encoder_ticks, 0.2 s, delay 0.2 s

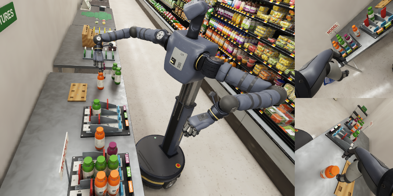R joints 30 78 -40 82 119 -71 -83, 446 -467 200, 1 0 -100, 30 95 0, 60, tips 15 9 124, 24 84 125, 6 84 126, -10 40 66, -21 39 60. L joints 91 110 -90 123 98 -55 -14, 367 433 318, -1 0 -100, -91 41 1, 18, tips 15 -30 124, 24 -64 125, 6 -63 125, -10 -41 66, -21 -39 59. Torso joints 874. Base. Camera 944 759 921, -52 -62 -59, -82 54 16
2393,2941,1595,2976,3399,1235,1099,60,15,9,124,24,84,125,6,84,126,-10,40,66,-21,39,60,3081,3302,1019,3453,3165,1423,1892,18,15,-30,124,24,-64,125,6,-63,125,-10,-41,66,-21,-39,59,874,0,0,2048

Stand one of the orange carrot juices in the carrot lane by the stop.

2372,2937,1592,2943,3411,1232,1054,60,15,10,124,24,85,125,6,85,126,-10,40,66,-21,39,60,3081,3303,1019,3454,3165,1423,1892,18,15,-30,124,24,-64,125,6,-63,125,-10,-41,66,-21,-40,59,874,0,0,2048
